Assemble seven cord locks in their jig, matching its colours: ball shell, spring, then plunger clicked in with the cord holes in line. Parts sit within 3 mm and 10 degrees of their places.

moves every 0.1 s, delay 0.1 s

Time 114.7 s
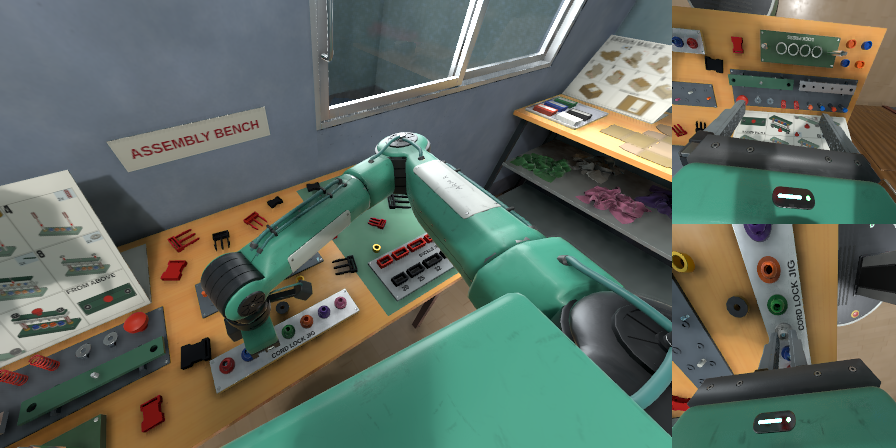C548 R460634293500600500546500411015e529571354 L369572262500600500409500459110e339552181

R501491500
R501489503
R500490508e504490502
R497494523
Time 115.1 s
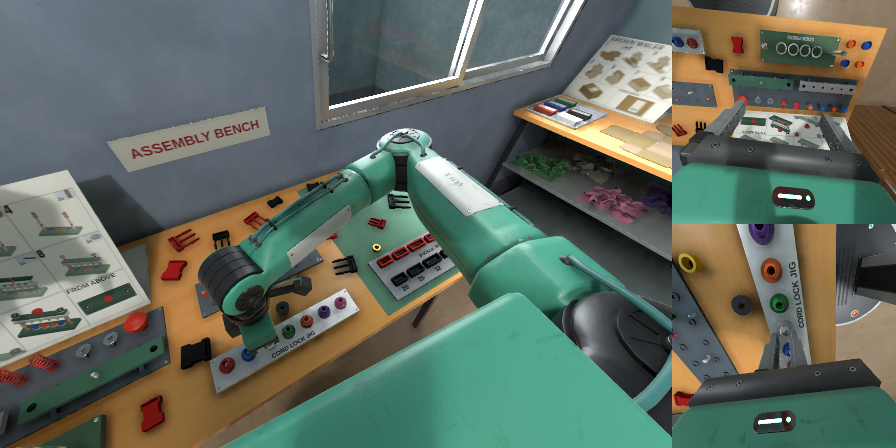C548 R460630294500600500546500411015e529570355 L369572262500600500409500459110e339552181

R495498538
R494499548
R493500551
R493501550
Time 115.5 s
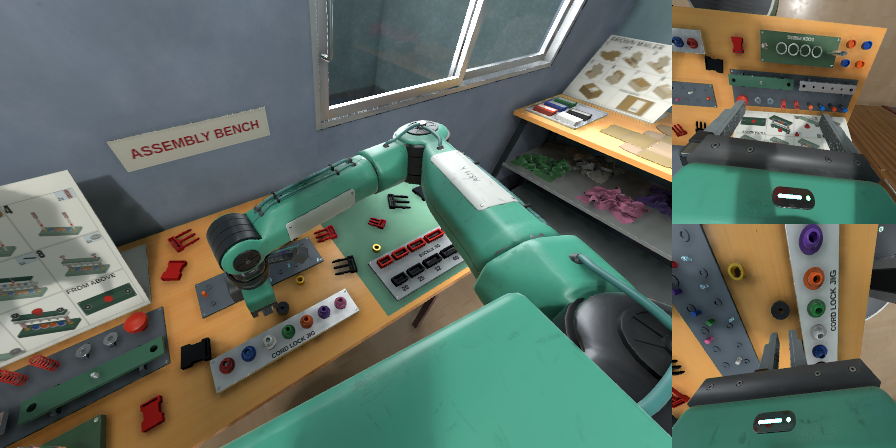C548 R457629311500600500546500411015e537567356 L369572262500600500409500459110e339552181

R493503545
R495506533e507499501
R498509521
R500508511
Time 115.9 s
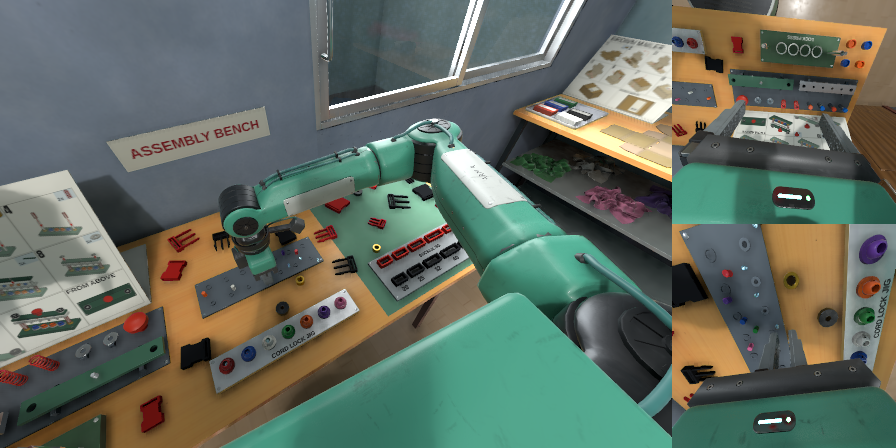C548 R454631328500600500546500411015e542566357 L369572262500600500409500459110e339552181

R501507503
hold
R501501499
hold
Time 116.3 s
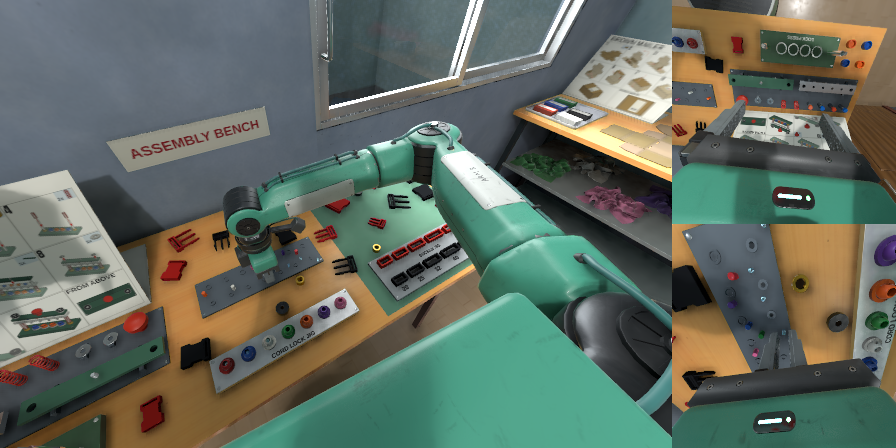C548 R454634330500600500546500411015e543567357 L369572262500600500409500459110e339552181

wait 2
R501502500
R501504500
R501506500
R502507499
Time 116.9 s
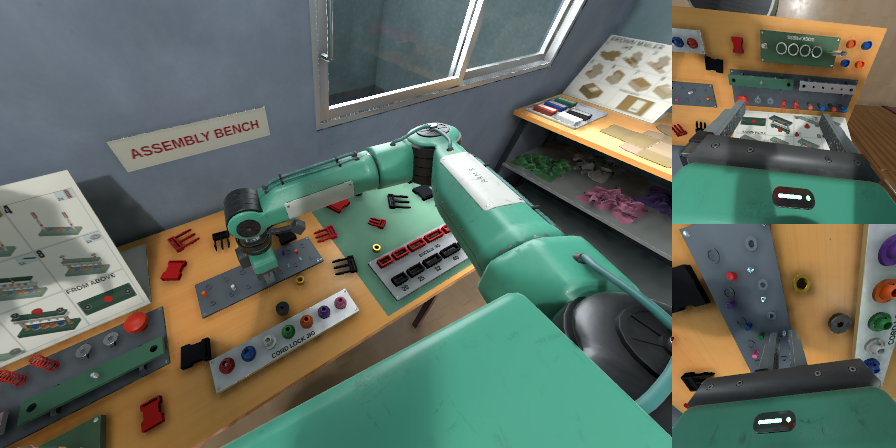C548 R454635330500600500546500411015e542568357 L369572262500600500409500459110e339552181

R502506499
hold
R501500500
R501500500500500500491
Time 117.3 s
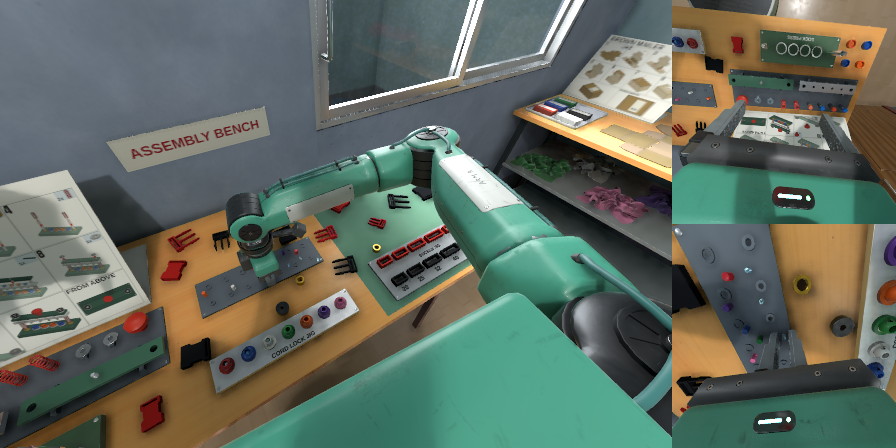C548 R454638330500600500546500411015e542569356 L369572262500600500409500459110e339552181

hold
hold
hold
hold
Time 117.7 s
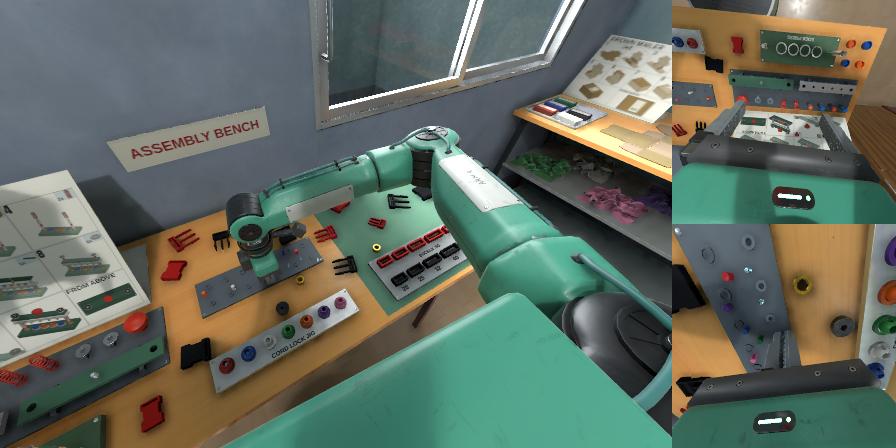C548 R454638330500600500546500411005e542569356 L369572262500600500409500459110e339552181

hold
R501494499
R501488499
R503480496
R506476489
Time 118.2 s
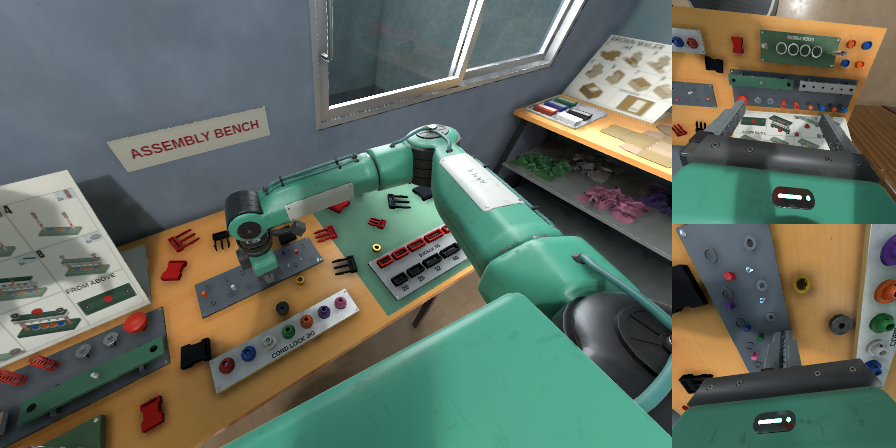C548 R454636330500600500546500411004e543568356 L369572262500600500409500459110e339552181

R513480475
R520487461e503493501
R523494453
R523498453
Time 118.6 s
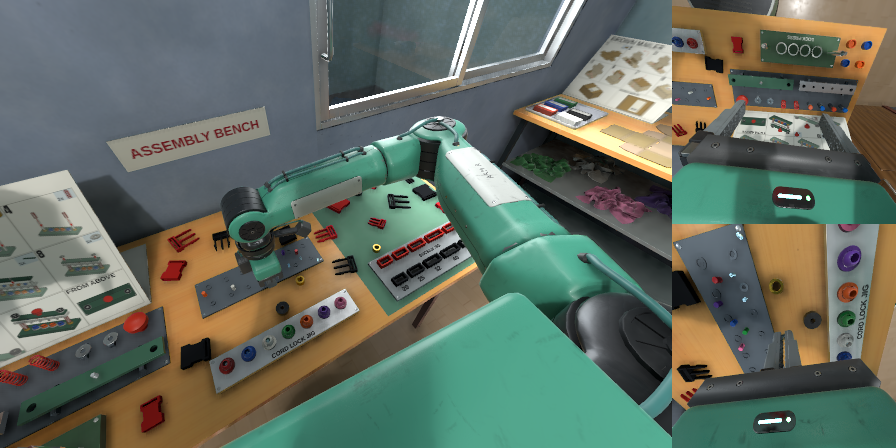C548 R459628320500600500546500411004e544564357 L369572262500600500409500459110e339552181

R521501458
R517501466
R513503476
R508504486
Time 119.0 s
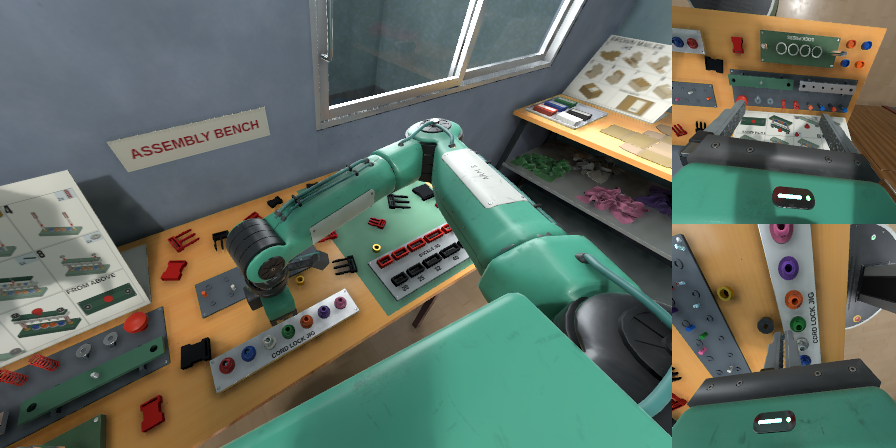C548 R467628302500600500546500411004e542566357 L369572262500600500409500459110e339552181

R504504493
R502503497
hold
R501501500
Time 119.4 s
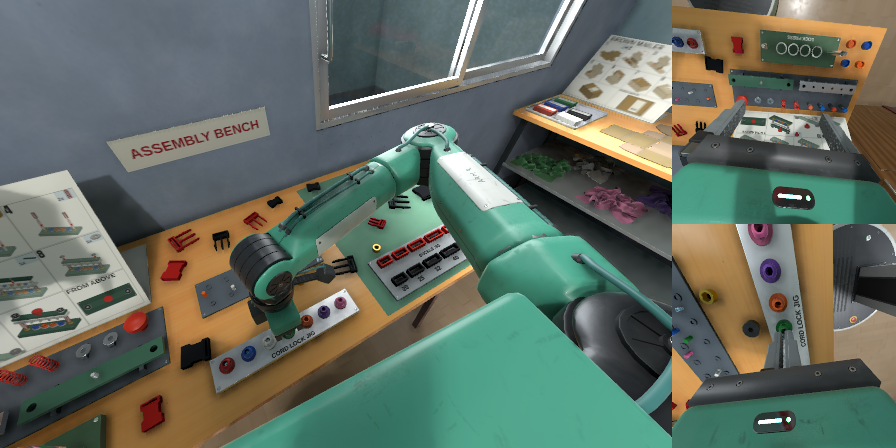C548 R469630299500600500546500411004e541568356 L369573262500600500409500459110e339552181

hold
hold
hold
R501501499
R502504499
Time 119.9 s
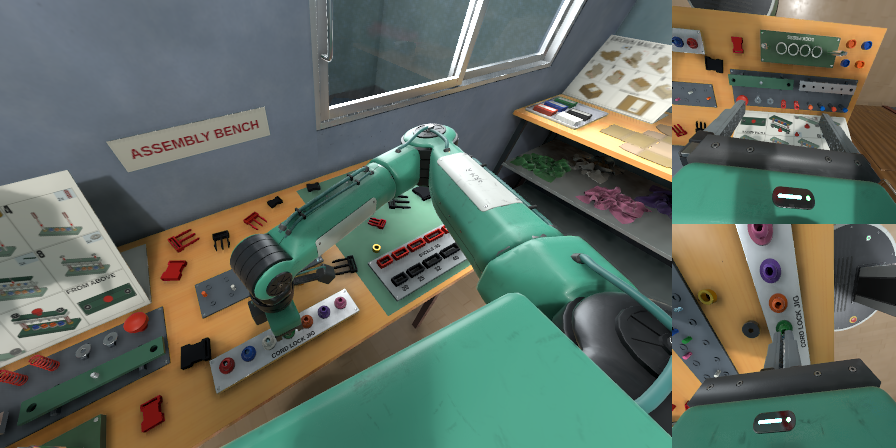C548 R469630299500600500546500411004e541568356 L369573262500600500409500459110e339552181

R502507499
R501508500
R501505500
R501502500
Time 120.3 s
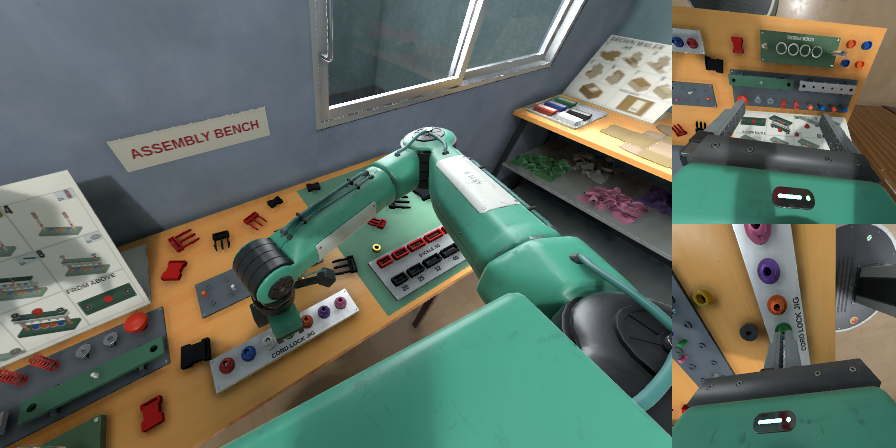C548 R469633298500600500546500411004e541570356 L369572262500600500409500459110e339552181

hold
R501500499500500500510
hold
hold
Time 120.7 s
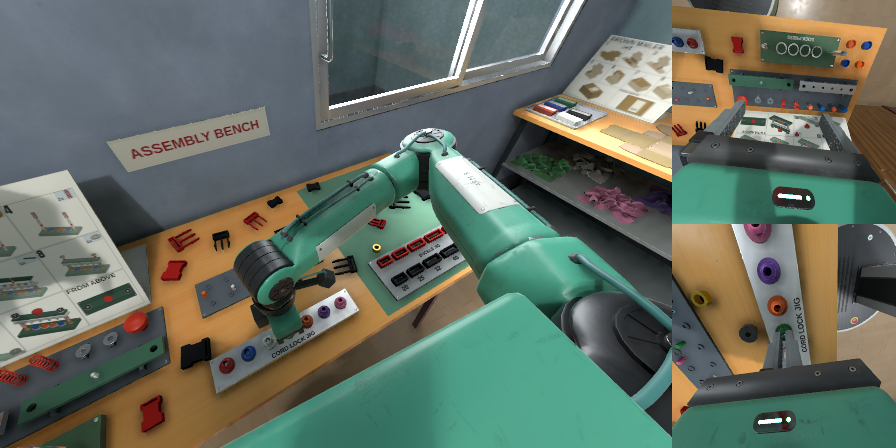C548 R469634299500600500546500411006e541570356 L369572262500600500409500459110e339552181

R501499500
hold
hold
hold
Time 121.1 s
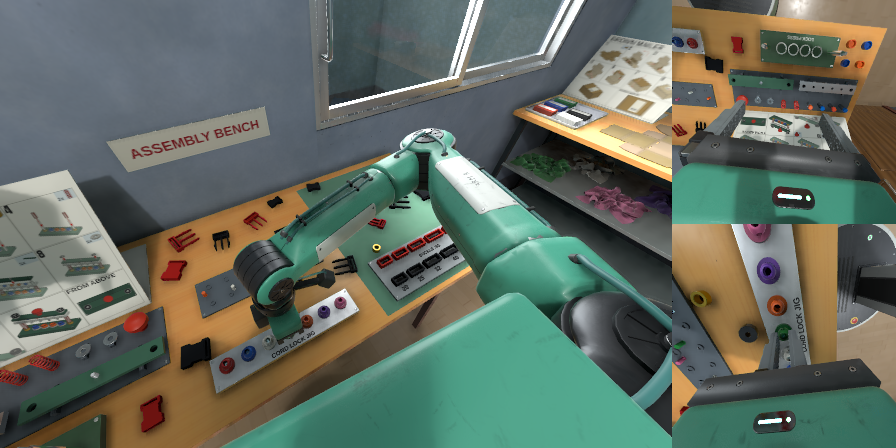C548 R469634298500600500546500411014e541570356 L369572262500600500409500459110e339552181

R501495500
R501490500
R501489504e503489502
R500490511
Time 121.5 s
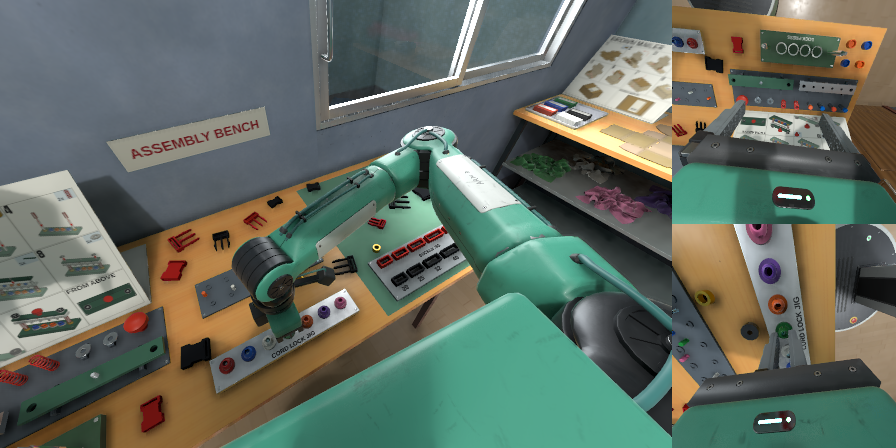C548 R469631299500600500546500411014e541569356 L369573262500600500409500459110e339552181

R497494527
R495498543
R494500552
R494500555
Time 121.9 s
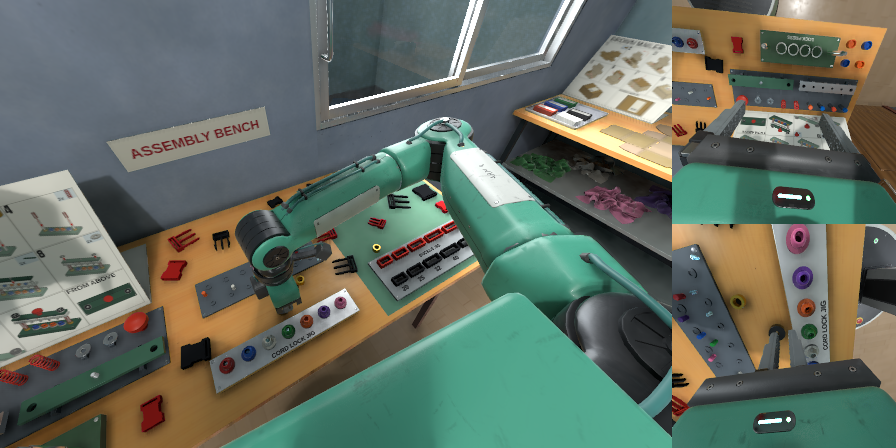C548 R467629313501600500546500411014e547565357 L369572262500600500409500459110e339552181

R494500554
R494501551
R496505539501500501500e507499500
R498509527e504501500
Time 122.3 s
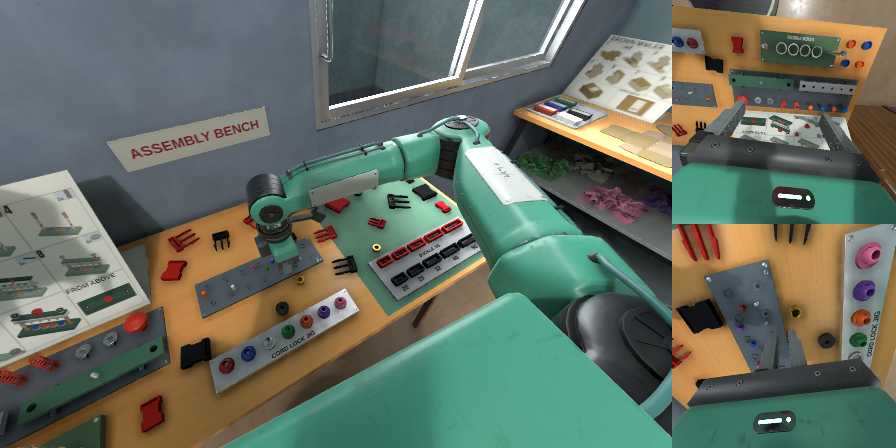C548 R465630335500600499546499411014e554565357 L369572262500600500409500459110e339552181

R499510514
R500508505
R501504500
R501502499
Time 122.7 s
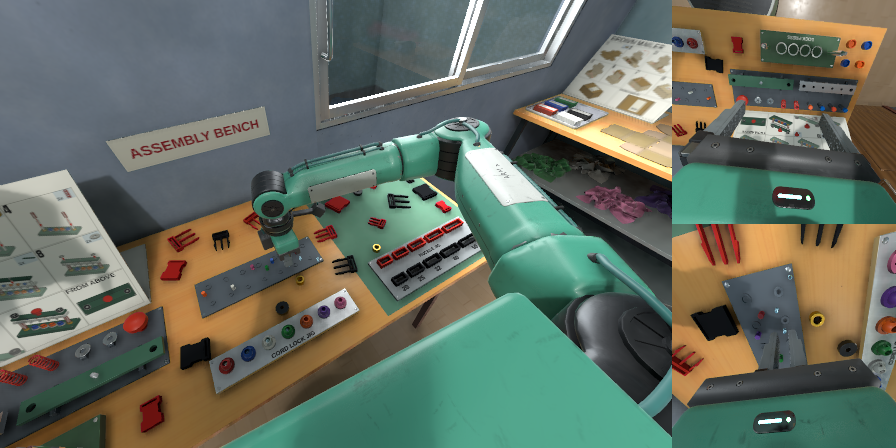C548 R464634341500600500546500411014e555565357 L369572262500600500409500459110e339552181

hold
hold
hold
R502501499
R503504499
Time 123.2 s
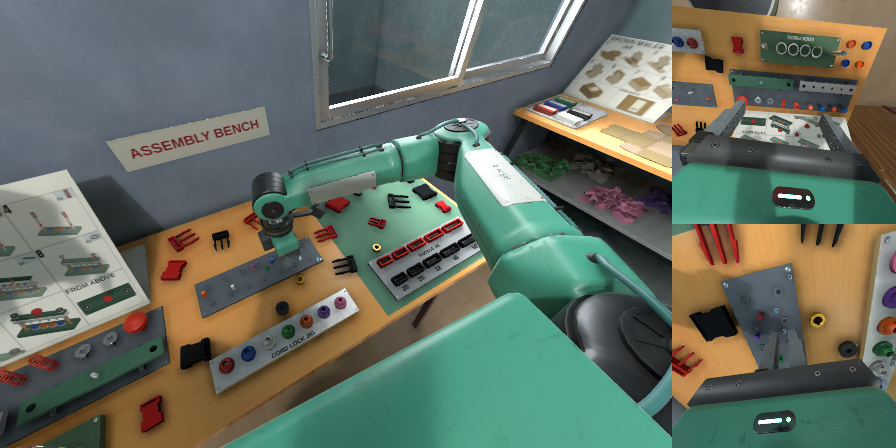C548 R464634341500600500546500411014e555566357 L369572262500600500409500459110e339552181

R503506500
R502507500
R501505499
R501502499
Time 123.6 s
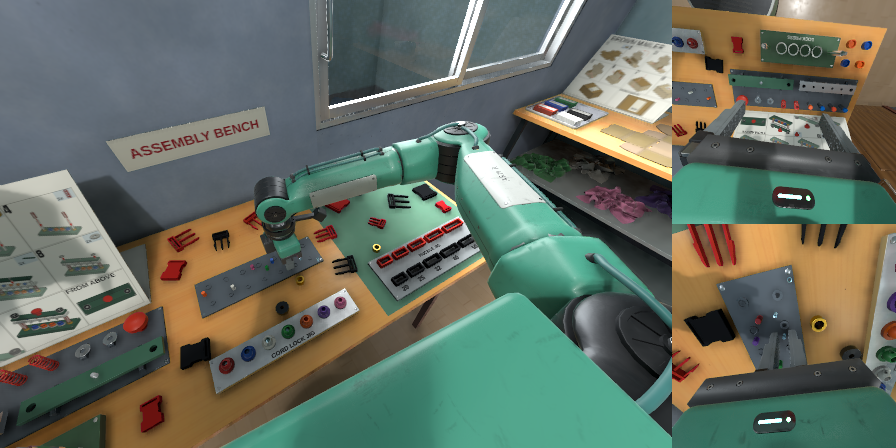C548 R465637341500600500546500411014e555567357 L369572262500600500409500459110e339552181

hold
R501500500500500500492
hold
R501499499
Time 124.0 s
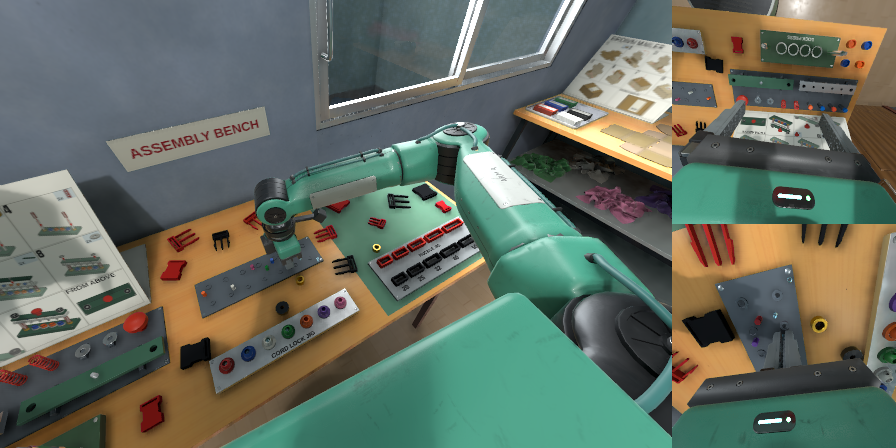C548 R464638341500600500546500411005e555568357 L369572262500600500409500459110e339552181

hold
R501499499500500500497
hold
hold
R501494500500500500508
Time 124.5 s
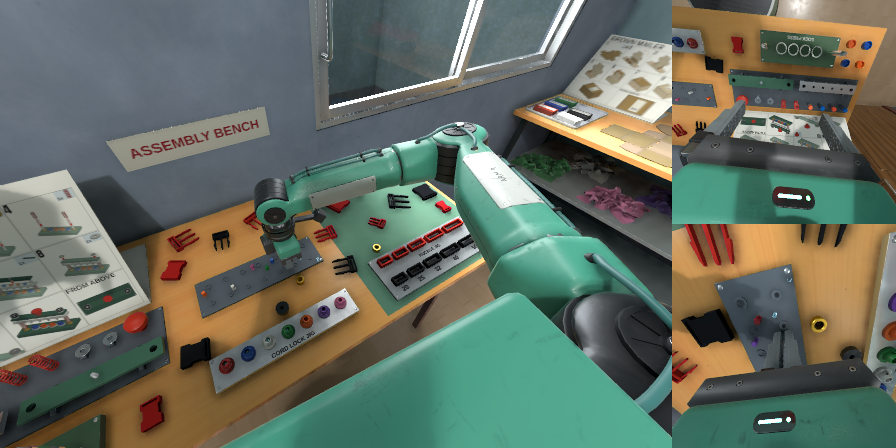C548 R464637341500600500546500411004e555568357 L369572262500600500409500459110e339552181

R502487499
R503479494
R506475487
R512480471e505488501
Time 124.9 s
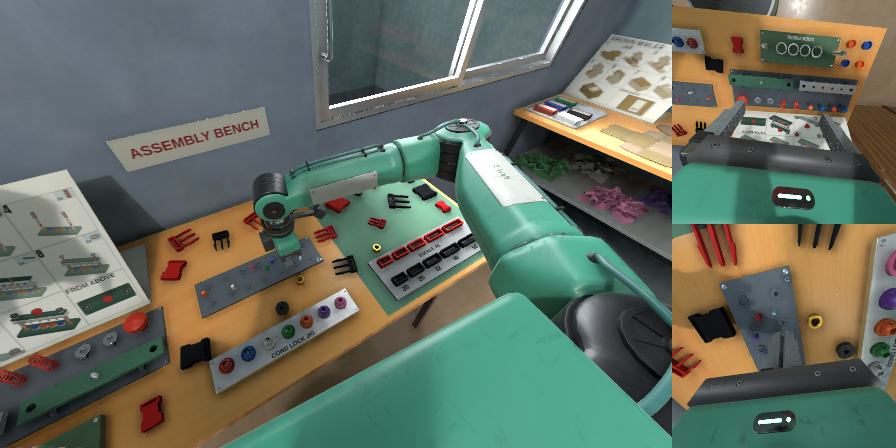C548 R465633340500600500546500411005e556565357 L369572262500600500409500459110e339552181

R518489456
R521495450
R522499449
R520500453
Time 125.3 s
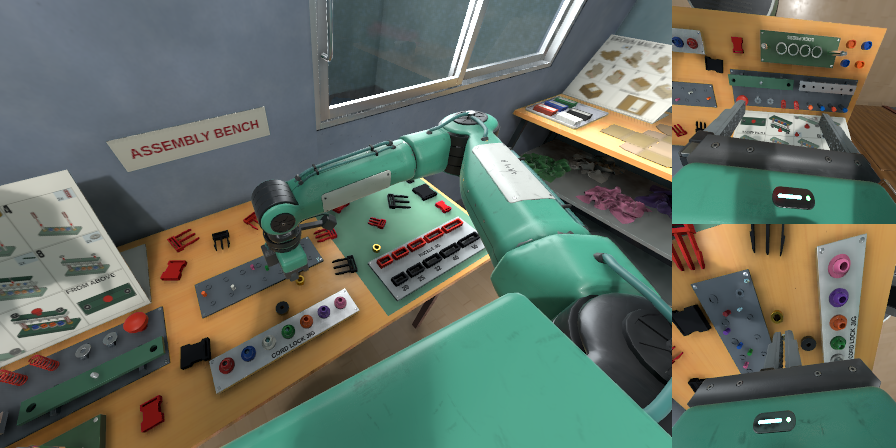C548 R471627324500600501546501411005e557563357 L369572262500600500409500459110e339552181

R517501460
R512502471
R508504481
R505505491
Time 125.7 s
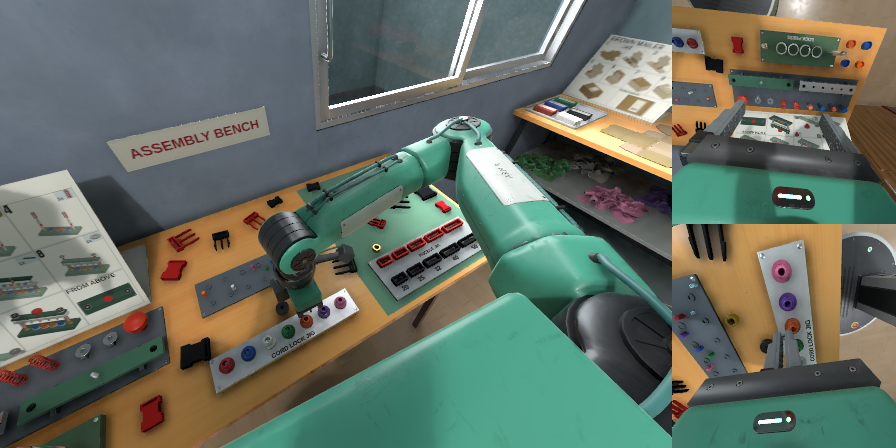C548 R478628306500600501546501411005e555565357 L369572262500600500409500459110e339552181

R503504497
R501502499
hold
hold
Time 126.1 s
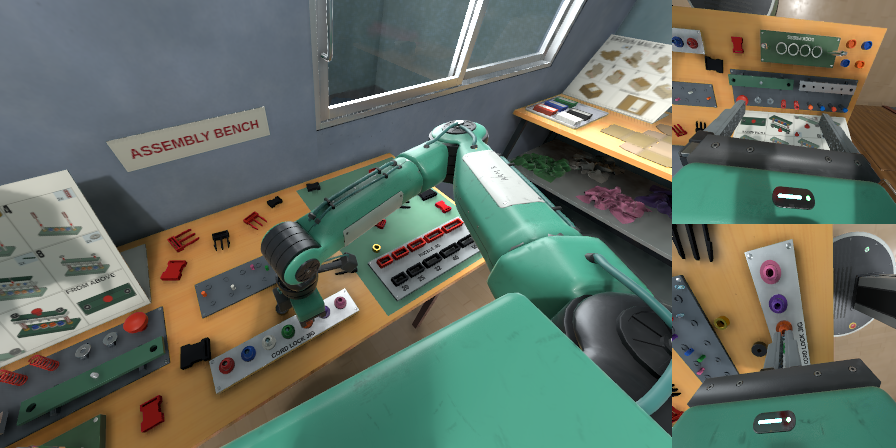C548 R479630304500600500546500411005e554567357 L369572262500600500409500459110e339552181

hold
R501502500
R502505500e501500500
R502507499
R501508499
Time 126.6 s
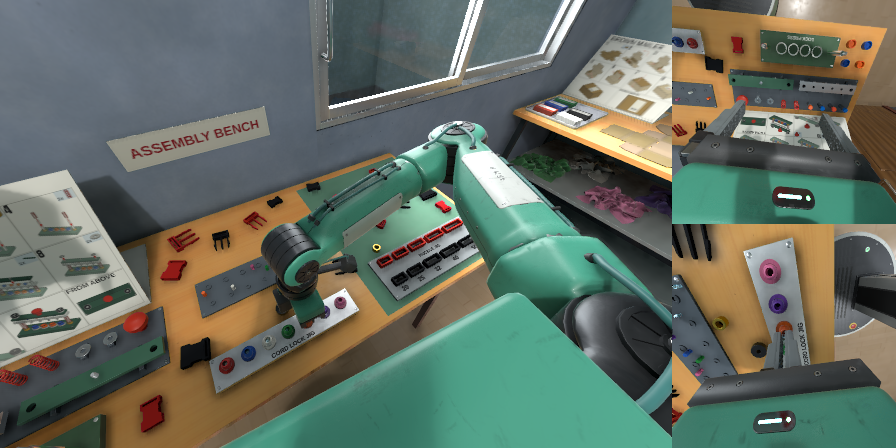C548 R479631304500600500546500411005e554567357 L369572262500600500409500459110e339552181

R501506499
R501503500
hold
R501500500500500501510
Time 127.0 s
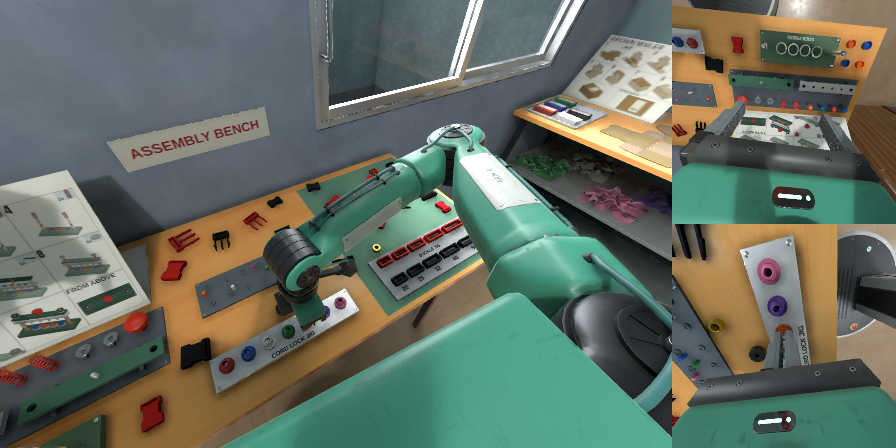C548 R479634304500600500546500411005e554569357 L369573262500600500409500459110e339552181

hold
R501499499500500500500
hold
hold
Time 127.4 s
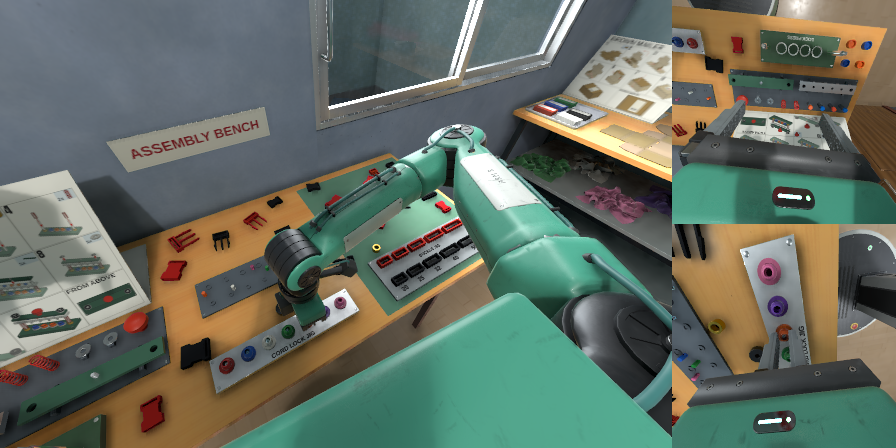C548 R479634304500600500546500411015e554569357 L369572262500600500409500459110e339552181

hold
hold
R501495500
R501491500
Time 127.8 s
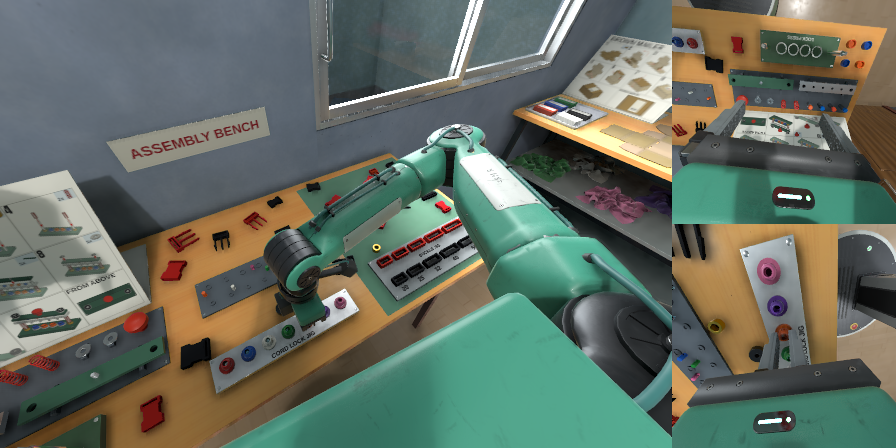C548 R479634304500600500546500411015e554569357 L369573262500600500409500459110e339552181

R501489501500501500500
R501490505500504500500
R499493514500509500500
R497497523500514500500
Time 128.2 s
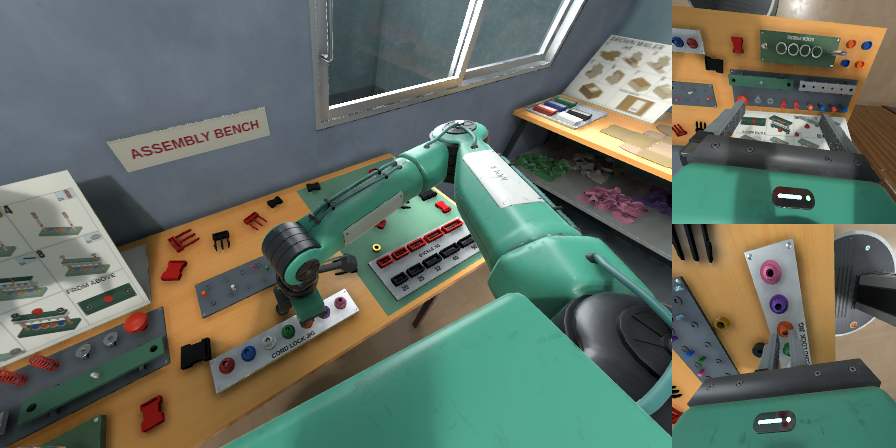C548 R479630305500600500544500410015e555566357 L369573262500600500409500459110e339552181

R495499528500517500500
R495500530500518500500
R495500530501519500500
R495500530501519500500
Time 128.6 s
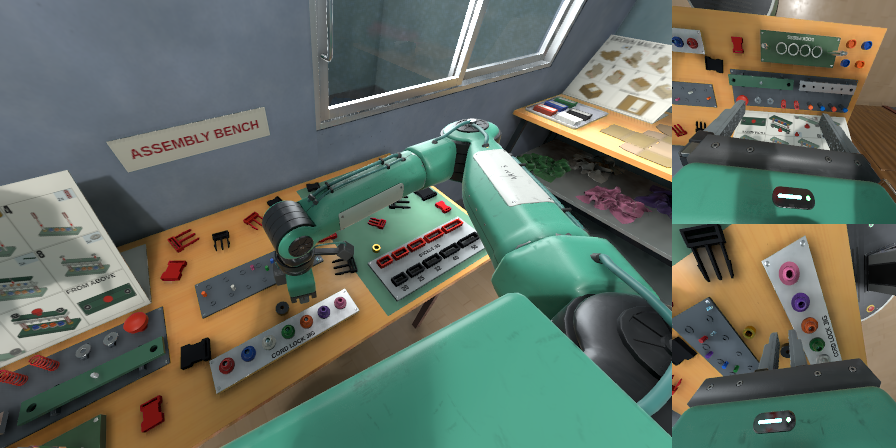C548 R476629317500600500522500402015e560566357 L369573262500600500409500459110e339552181

R495499530500518500500e507497500
R496499530500518500500e506496500
R495499530501519500500
R495500530501519501500
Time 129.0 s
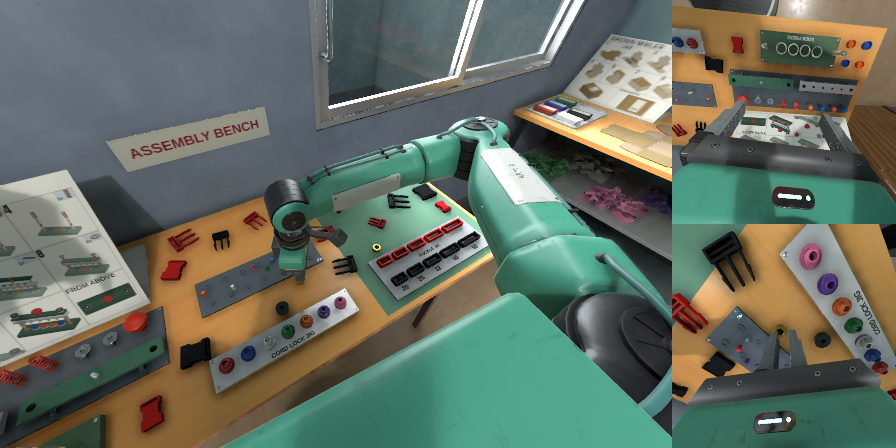C548 R474629330500600500494500400015e563565356 L369572262500600500409500459110e339552181

R496502529500518501500
R496503527500516500500
R497505520501512500500
R498508513501508500500
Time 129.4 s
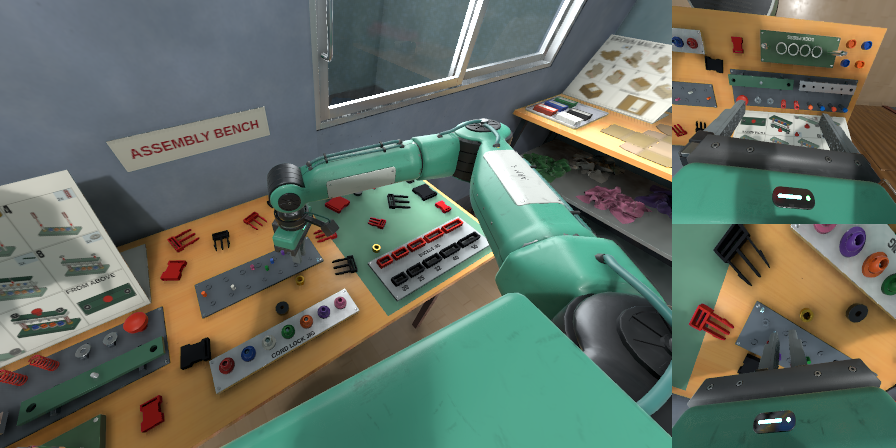C548 R472630342500600500468500405015e563566356 L369572262500600500409500459110e339552181

R500509506500505500500
R501507502
R501504500
R501502499
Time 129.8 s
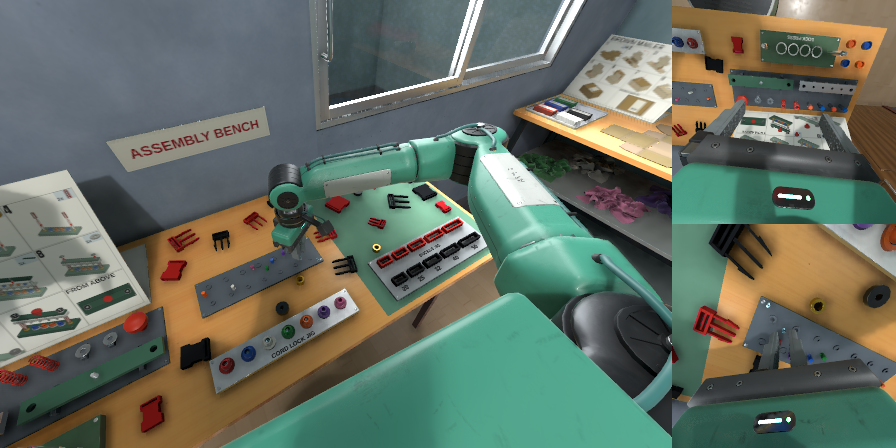C548 R471633346500600500460500408015e563568356 L369572262500600500409500459110e339552181

hold
hold
hold
R502501500
R502503499
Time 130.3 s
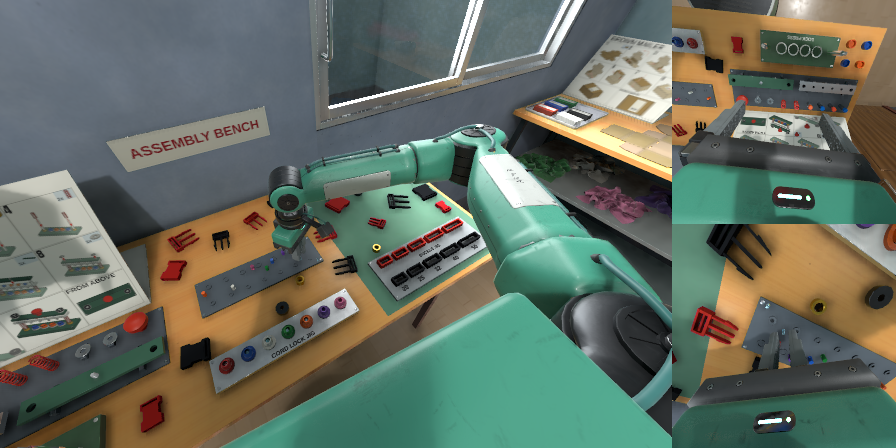C548 R471634346500600500460500408015e563568356 L369572262500600500409500459110e339552181

R502506499
R502507499
R501505499
R501503500
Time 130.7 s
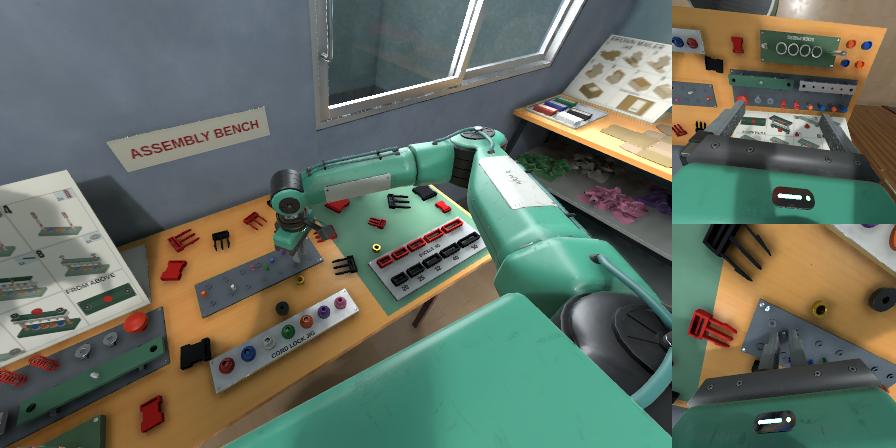C548 R472637346500600500460500408015e563570356 L369572262500600500409500459110e339552181

hold
hold
R501499499500500500491
hold
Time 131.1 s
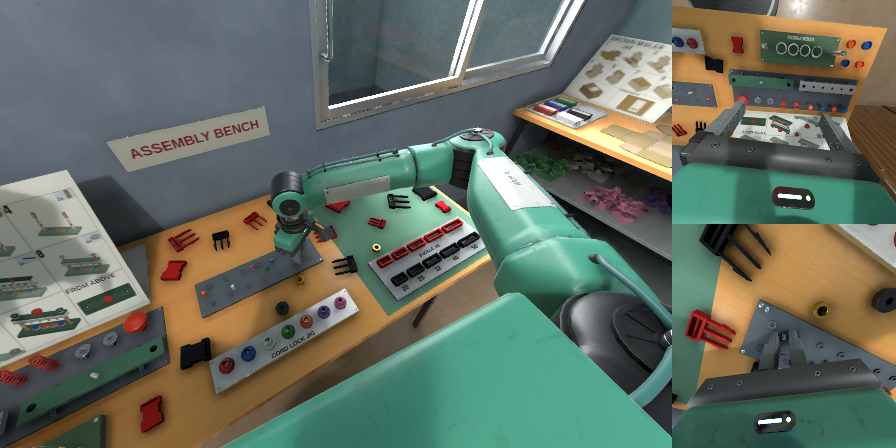C548 R471638346500600500460500408015e563570356 L369572262500600500409500459110e339552181

hold
hold
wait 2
R501495500
R501489499
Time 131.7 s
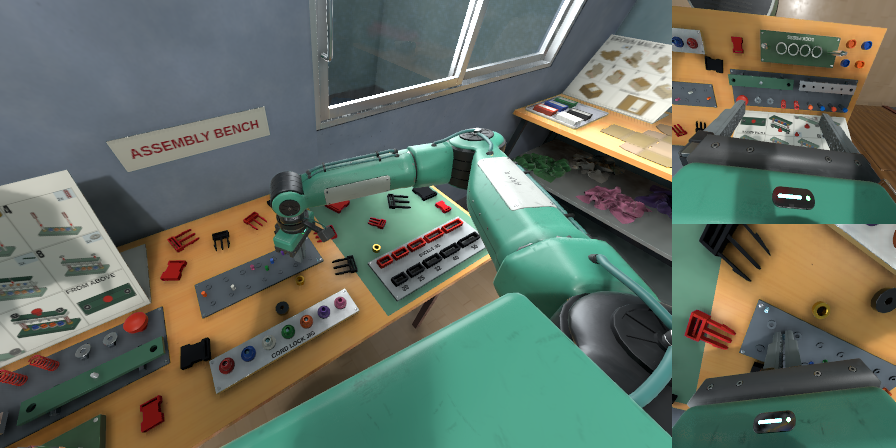C548 R471637346500600500460500408005e563570356 L369572262500600500409500459110e339552181

R503481496500499501500e502488501
R505476492500496501500
R511479479500491500500
R517487466500487500500
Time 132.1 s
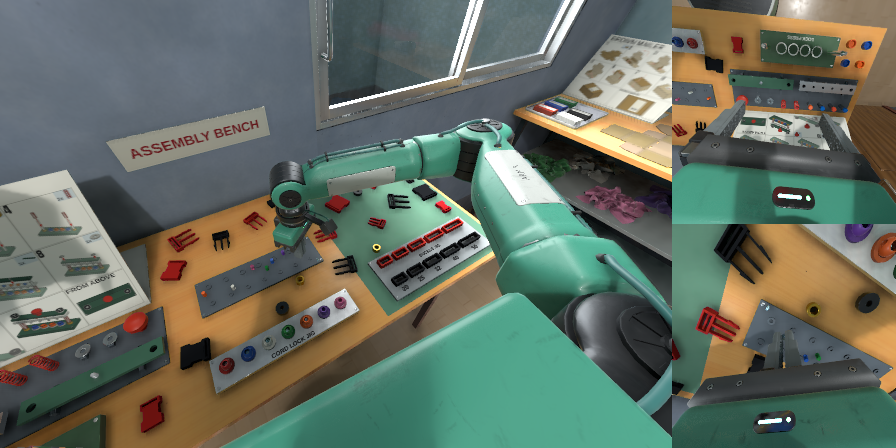C548 R473629343500600500464500407005e564566356 L369572262500600500409500459110e339552181

R520494459500484500500
R521498456500483500500
R521499456500483500500e504500499
R520499458500483500500e503499500
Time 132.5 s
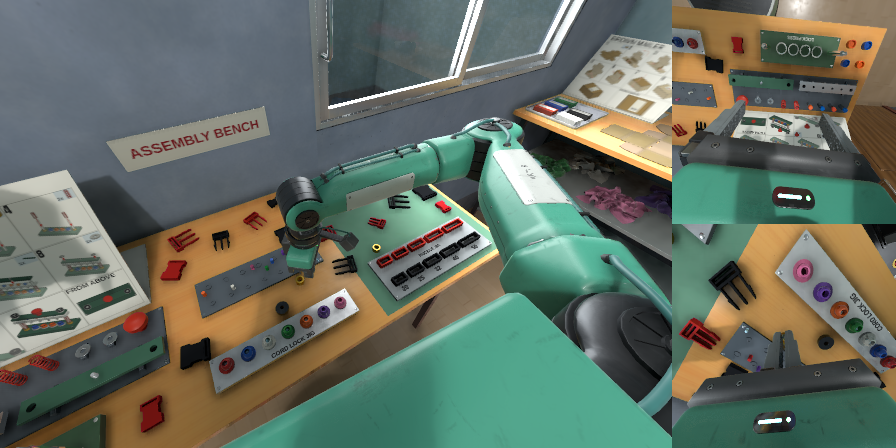C548 R481627326500600501487501401005e568565355 L369572262500600500409500459110e339552181

R517500464499485500500e500499500
R514502471499488499500e497504500
R510503481500493500500e499504500
R506504489500496500500
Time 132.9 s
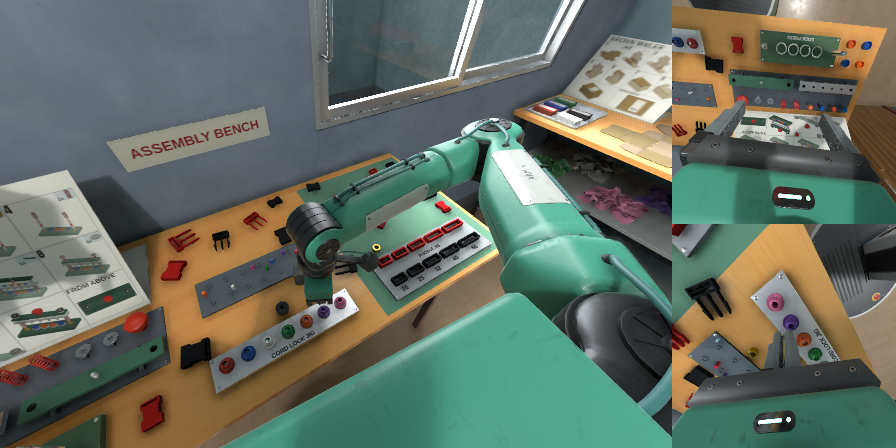C548 R487628311500600501507501400005e568565355 L369572262500600500409500459110e339552181

R503504495
R501503498
R501502499
hold
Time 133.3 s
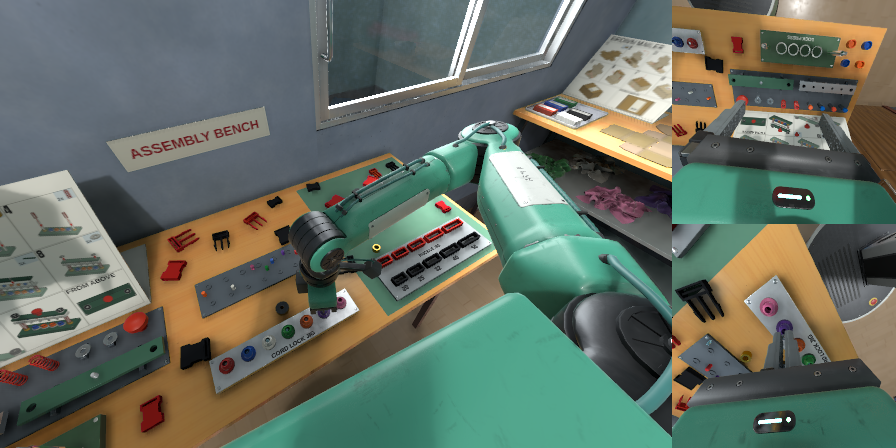C548 R488630309500600501510501400005e568566355 L369572262500600500409500459110e339552181

hold
hold
R501502500
R501505500
R501507500
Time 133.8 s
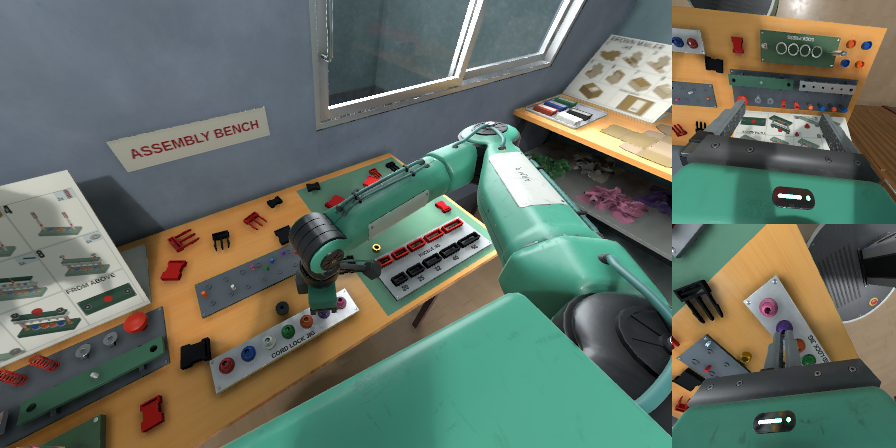C548 R488631310500600501509501400005e568567355 L369572262500600500409500459110e339552181

R501508499
R501506499
R501503499
hold
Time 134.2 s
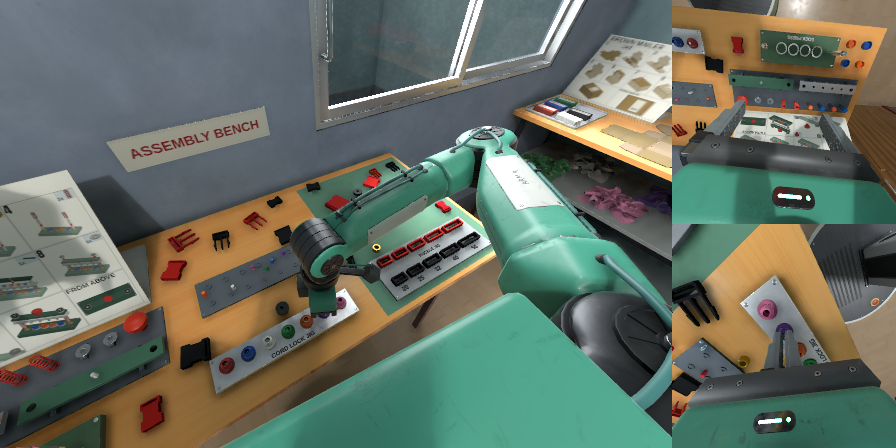C548 R488634310500600500509500400005e568569355 L369572262500600500409500459110e339552181

R501500500500500500510
R501499500
hold
hold
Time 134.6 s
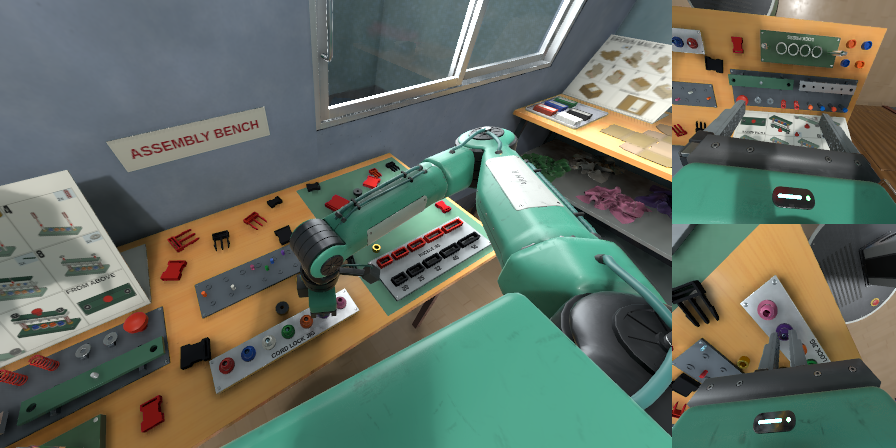C548 R488634310500600500509500400015e568569355 L369572262500600500409500459110e339552181

hold
hold
hold
R501495499
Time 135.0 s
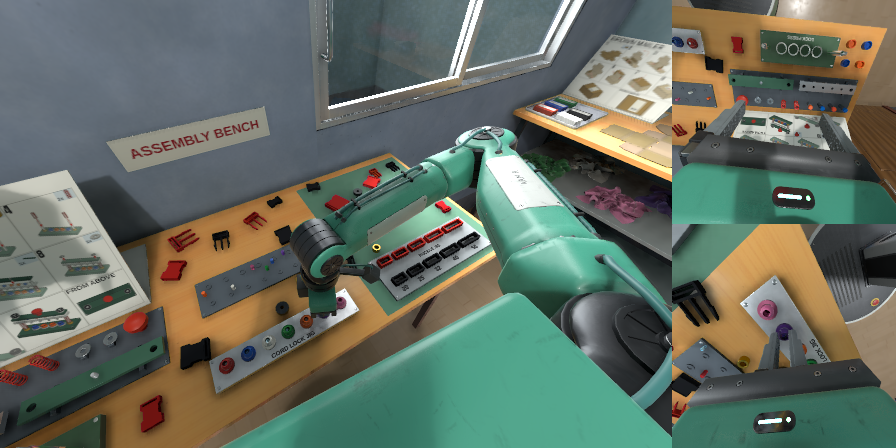C548 R488634310500600500509500400015e568569355 L369572262500600500409500459110e339552181

R501491500
R501489502500499500500
R500490507500497500500
R497494522500493500500
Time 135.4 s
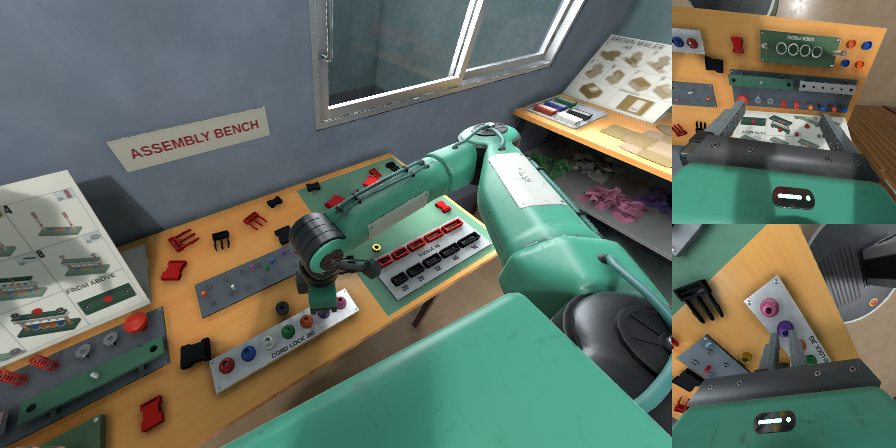C548 R488630310500600500511500401015e568567355 L369572262500600500409500459110e339552181

R495497537500489500500
R494499547500486501500
R493500550500484501500
R494502549500485500500e505494499
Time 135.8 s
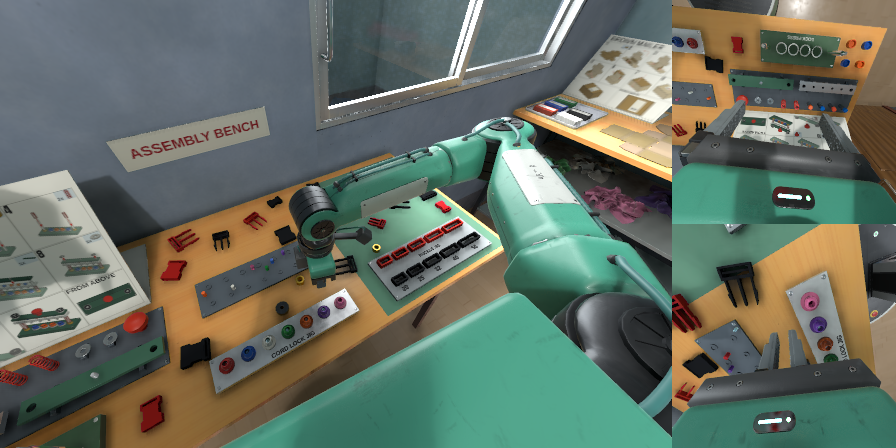C548 R485629327500600500528500404015e573564355 L369572262500600500409500459110e339552181

R494503544500486500500e501495500
R496506532501489500500e499500500
R498509520501493500500e498504500
R500509509e498504500
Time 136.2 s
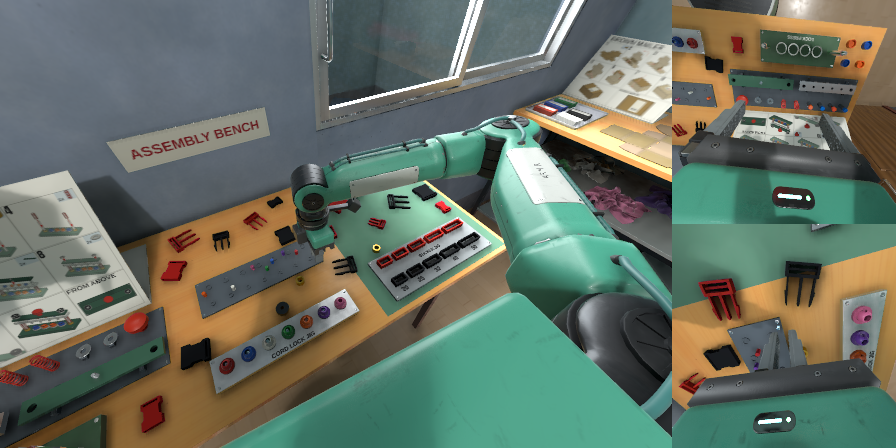C548 R483632343501600500545500411015e574563354 L369573262500600500409500459110e339552181

R500507503e498504500
R500504499e499501501
Re500500501
hold
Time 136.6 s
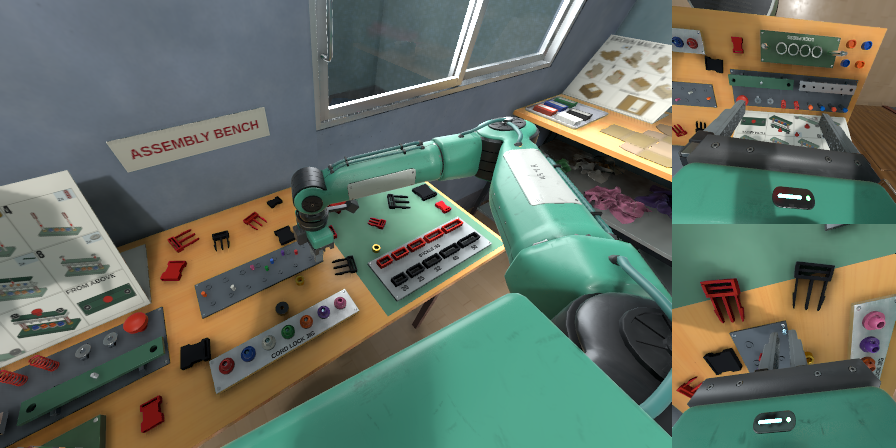C548 R482634345500600500546500411015e574563354 L369572262500600500409500459110e339551181

R501498500
hold
hold
R501502500
R502504500
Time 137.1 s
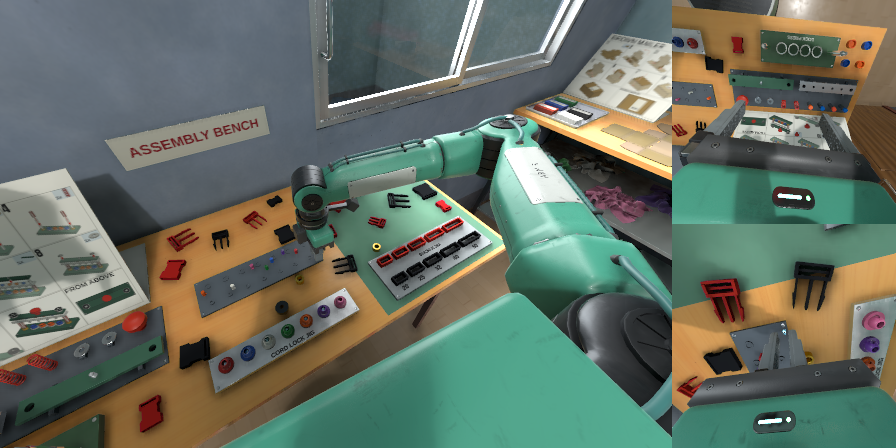C548 R483633345500600500546500411015e574563354 L369571262500600500409500459110e339551181

R502507499
R502507499
R502505499
R501503499
